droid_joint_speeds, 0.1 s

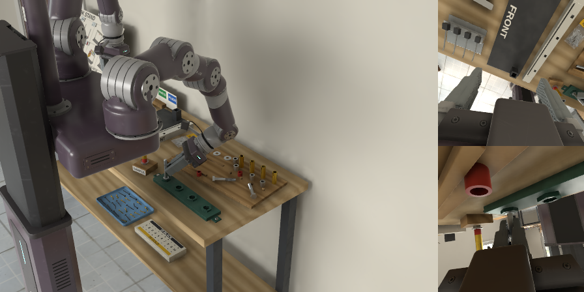R joints -23 90 21 46 -139 -70 -161, 299 64 799, -72 35 -59, -44 -90 1, 9. L joints 42 30 26 106 0 18 -23, 319 423 982, 0 0 -100, 34 -94 0, 94. Torso joints 832. Base. Camera -435 -1180 1749, 51 69 -52, 80 -60 0

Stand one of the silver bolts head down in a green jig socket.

[0.00, 0.02, -0.01, -0.01, -0.01, -0.02, 0.01, 0.74, 0.00, 0.00, 0.00, 0.00, 0.00, 0.00, 0.00, 0.00, 0.000, 0.000, 0.000, 0.00]
